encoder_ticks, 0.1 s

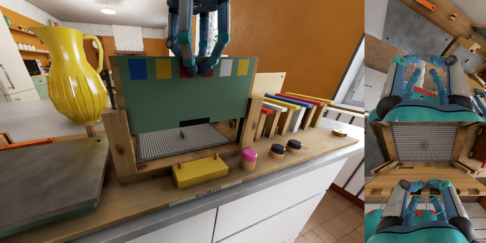R joints 112 51 -88 112 -65 80 33, 373 -114 204, -2 -2 -100, -68 -73 2, 11, tips 0 -11 122, 12 0 122, 0 13 123, -13 0 122. L joints 102 57 -70 106 -68 96 59, 409 168 259, 1 0 -100, 97 -22 1, 30, tips 0 22 123, 22 0 123, 0 -22 123, -22 0 123. Torso joints 481. Base. Head -17 24. Camera 165 -27 208, 87 -27 -41, -30 -96 0
3319,2627,1045,3327,1308,2955,2421,11,0,-11,122,12,0,122,0,13,123,-13,0,122,3206,2702,1246,3255,1269,3146,2723,30,0,22,123,22,0,123,0,-22,123,-22,0,123,481,0,0,2048,1852,2321

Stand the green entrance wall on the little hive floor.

3291,2618,1015,3349,1265,2909,2438,0,0,10,107,-21,2,93,-1,-22,93,21,2,93,3205,2702,1246,3256,1268,3145,2723,30,0,22,123,22,0,123,0,-22,123,-22,0,123,482,0,0,2048,1854,2321
